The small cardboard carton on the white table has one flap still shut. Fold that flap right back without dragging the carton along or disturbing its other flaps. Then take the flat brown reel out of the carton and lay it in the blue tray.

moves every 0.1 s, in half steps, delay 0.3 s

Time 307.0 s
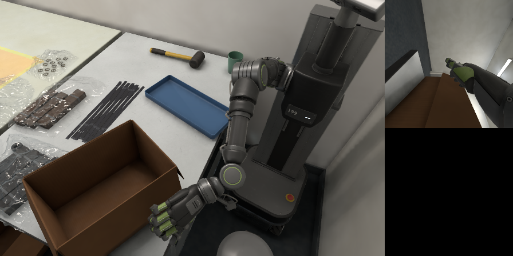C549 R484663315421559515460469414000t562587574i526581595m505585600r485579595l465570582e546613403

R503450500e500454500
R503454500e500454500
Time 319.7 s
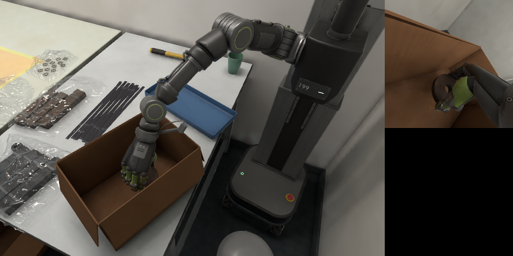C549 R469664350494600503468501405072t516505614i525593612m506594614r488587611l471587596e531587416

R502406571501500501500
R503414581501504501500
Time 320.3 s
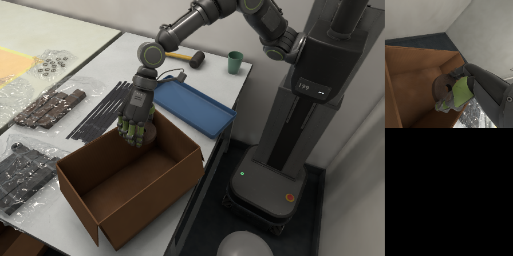C549 R468636370493600503468500405072t516505614i525593612m506594614r488587611l471587596e538568432

R507494619501522499500e540472539
R510502617501524499500e546474513
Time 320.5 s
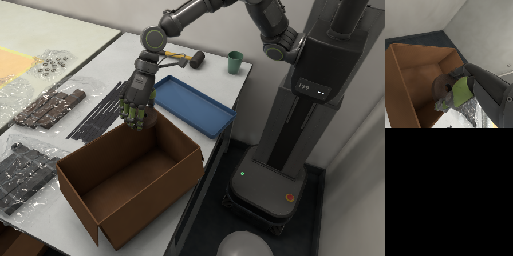C549 R468631381494600503463501407072t517505614i525593612m506593614r488587611l471587596e541564439

R516512614503528500500e547476487
R519522612504532499500t501529498e544480477
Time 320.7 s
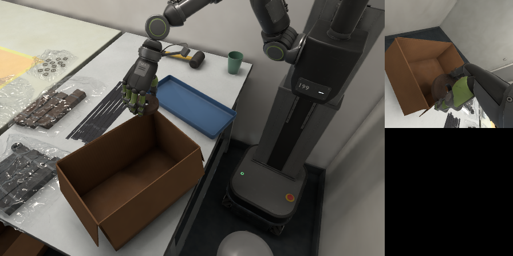C549 R468630390494600503459501409072t518505614i525593612m506593614r488587611l471587596e545560444

R525536606503534500500e534486478
R528548601501536499500e524492484
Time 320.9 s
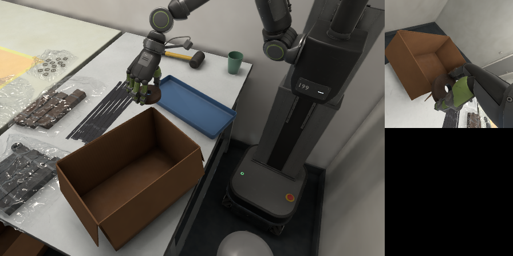C549 R469631405495600504449501414072t518505614i525593612m506593614r488587611l471587596e549558447

R534562593501538499500e515496490
R538568581501538499500e506498495
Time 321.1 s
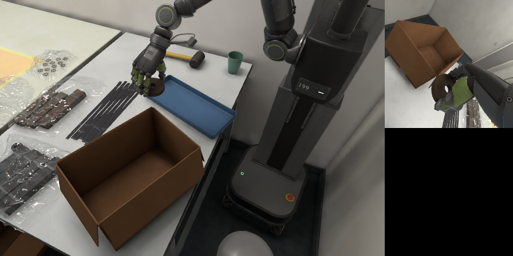C549 R471634416496600505439501420072t517505614i525593612m506593614r488587611l471587596e554555445

R541576576503538500500e496500501
R541578573503540500500e487504509
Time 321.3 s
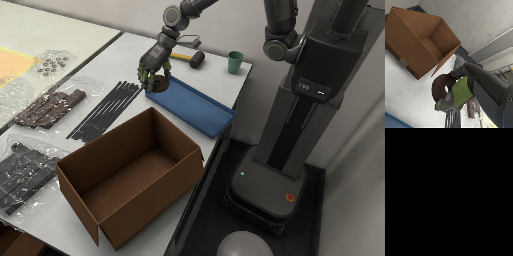C549 R474639426497600505430501429072t517505614i525593612m506593614r488587611l471587596e557554444

R541580570501540499500e478508514
R544582570500540500500e466514504
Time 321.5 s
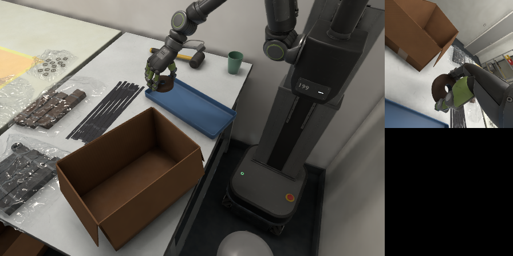C549 R477645433498600505423502436072t517505614i525593612m506593614r488587611l471587596e558554444

R543582569501538499500e448526466
R540582569503536500500e428546428
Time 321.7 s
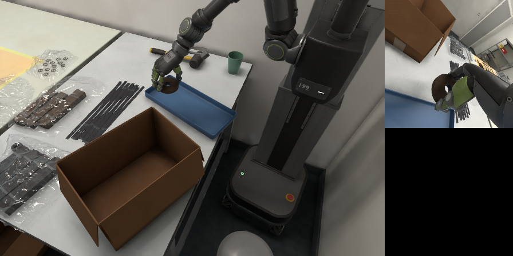C549 R482655442499600507413502451072t517505614i525593612m506593614r488587611l471587596e557554445

R528578555501528501500e422562430
R519576542501520501500e424564463
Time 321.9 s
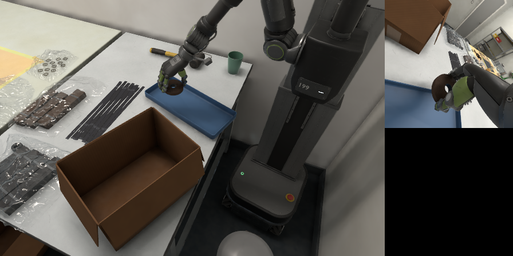C549 R487664450500600506407502464072t517505614i525593612m506593614r488587611l471587596e554555446

R513572529e432560493
R509566522501504501500e443554508
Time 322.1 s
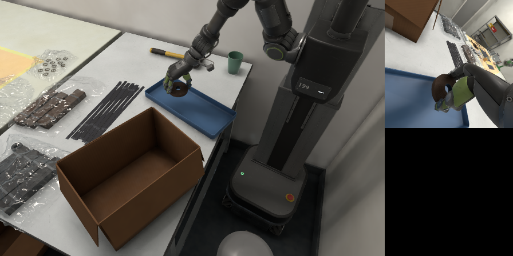C549 R490670455501600507404503472072t517505614i525593612m506593614r488587611l471587596e547559439

R507552510
R503536503
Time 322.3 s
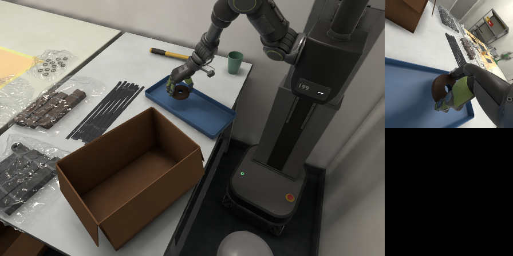C549 R492680460501600507402503481072t517505614i525593612m506593614r488587611l471587596e539566434

R501524499
R501518499
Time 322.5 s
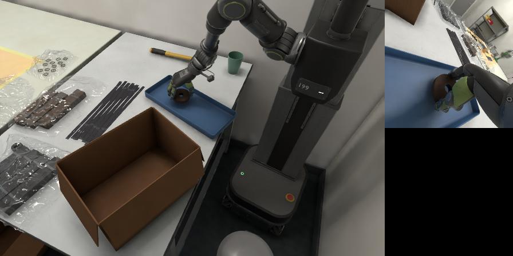C549 R493687463501600507402502482072t517505614i525593612m506593614r488587611l471587596e533572435

R501510499
hold
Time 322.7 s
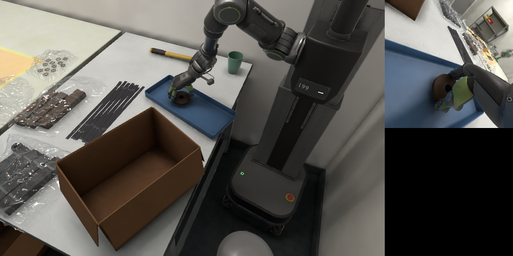C549 R493691463501600507402502482072t517505614i525593612m506593614r488587611l471587596e530575436

hold
Rt501522499i499492501m501489500
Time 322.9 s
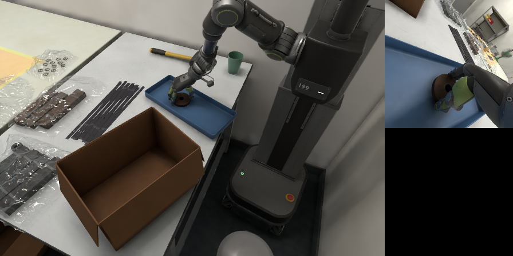C549 R493692463501600507402502482072t517505614i525593612m506593614r488587611l471587596e529577436

Rt500508500i500498500m500496500
Rt500499500i500501500m500501500r500501500
Rt500499500m500502500r500502500l500501500
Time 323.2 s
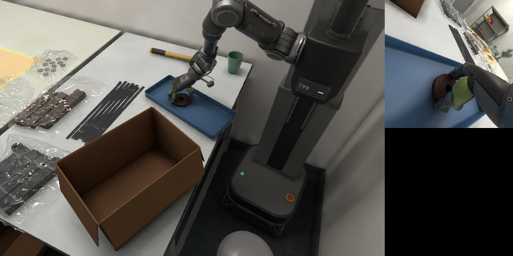C549 R493693463501600507402502481072t517505614i525593612m506593614r488587611l471587596e528578436

Rt500499500i500502499m500502500r500503500l500502499
Rt500499500i500503499m500503500r500503500l500503499
Rt500495499i500507498m500507500r500507500l500506497
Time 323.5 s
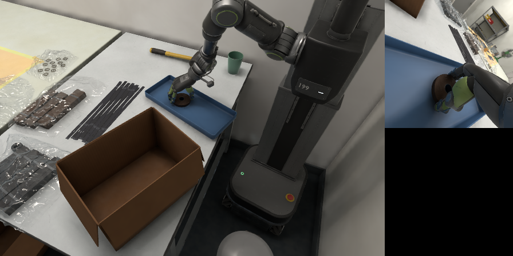C549 R493692463501600507402502481074t516503614i525593612m506594614r488587611l471587596e528578436

Rt500490496i500510496m500510498r500514497l499509496
Rt500491497i500510496l499508496
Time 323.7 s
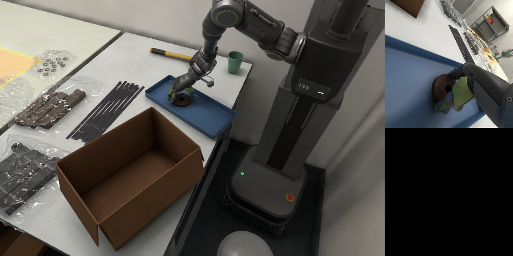C549 R493693463501600507402502481077t516502614i525594612m506595614r488589612l471588596e528578436

Rt500496499i500506498r500509497
R501494499t500501501i500503499l500503498
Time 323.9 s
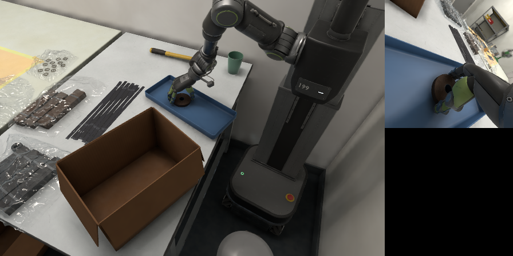C549 R493693463501600507402502481083t516499613i525597611m506600614r488594612l471591594e528578436

R502476496496500498500t500502501i500502499l500503498
R505454488490498498500l500503498
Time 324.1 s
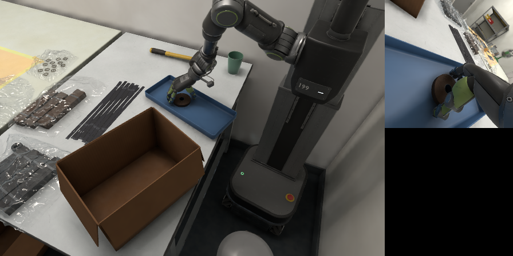C549 R493693463501600507402502481083t516493611i525601609m506605613r488602609l470596592e528578436

R510438472482494498500
R518438454475492496500i500503499l499503498
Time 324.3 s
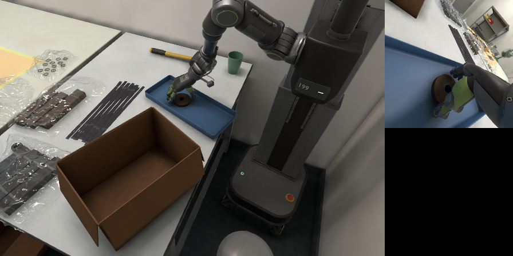C549 R493692463501600507402502481083t516494611i525604608m506606612r488605608l470597591e528577436

R523456439468490494500l499503498e529466514
R528478429462488494500i501503499e509488513
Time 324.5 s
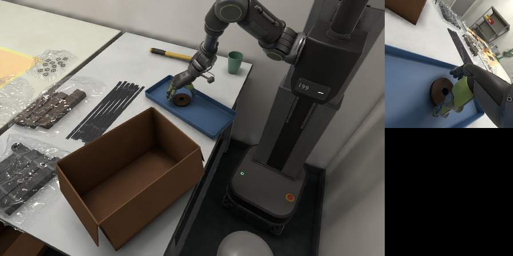C549 R493687461502600503402502480083t516495612i525602609m506606612r488605608l471598591e531574436

R528494427461488492500i500500499
R528496427461488492500i500499500l500502498e488510516
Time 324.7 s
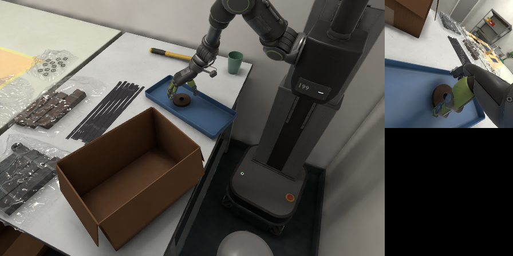C549 R494682457503600496402502478083t516495612i525602609m506606612r488605608l470599590e536568438

R528496429462488494500e483516508
R528496429461486495500e479518513
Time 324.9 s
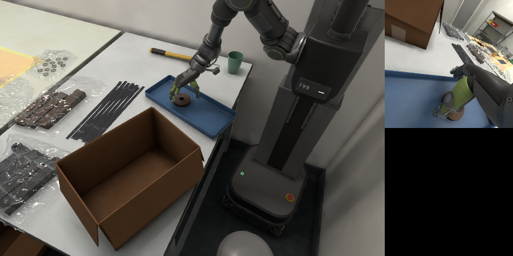C549 R498679448506598480404501473083t516495612i525604608m506606612r488605608l470600589e537566439

R528496427459486493500
R527496428459488493500
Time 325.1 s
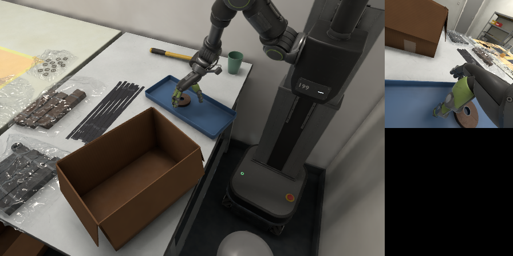C549 R501679440510594467405500469083t516495612i525603608m506606612r488605608l470600589e537567441

R527498428462488494500
R528498427462488494500
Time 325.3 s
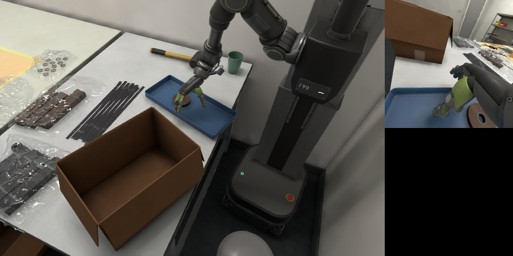C549 R504678433514588455407497464083t516495612i525604608m506606612r488605608l470599590e535569441

R527500419462488494500
R525504414462488494500
